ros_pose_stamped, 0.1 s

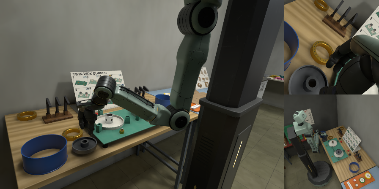R 346 311 105, 1 -1 -100, 100 -2 1, 47, tips 20 23 149, 31 87 151, 8 89 150, -13 48 80. Base. Camera -293 589 503, 70 -65 -30, -66 -75 10
pose: {position: {x: 0.3464, y: 0.3109, z: 0.1048}, orientation: {x: 0.714, y: 0.700, z: 0.000, w: 0.005}}
gripper: {position: 0.0466}
thumb: {thumb_x: 0.0195, thumb_y: 0.0226, thumb_z: 0.1488}
index: {index_x: 0.0314, index_y: 0.0875, index_z: 0.1505}
middle: {middle_x: 0.0082, middle_y: 0.0892, middle_z: 0.1499}
ring: {ring_x: -0.0132, ring_y: 0.0482, ring_z: 0.0799}
base: {forward: 0.0000, left: 0.0000, turn_left: 0.000}

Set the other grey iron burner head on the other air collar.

pose: {position: {x: 0.3364, y: 0.3258, z: 0.0937}, orientation: {x: 0.704, y: 0.710, z: 0.000, w: 0.002}}
gripper: {position: 0.0514}
thumb: {thumb_x: 0.0195, thumb_y: 0.0206, thumb_z: 0.1485}
index: {index_x: 0.0308, index_y: 0.0915, index_z: 0.1499}
middle: {middle_x: 0.0081, middle_y: 0.0909, middle_z: 0.1498}
ring: {ring_x: -0.0132, ring_y: 0.0481, ring_z: 0.0800}
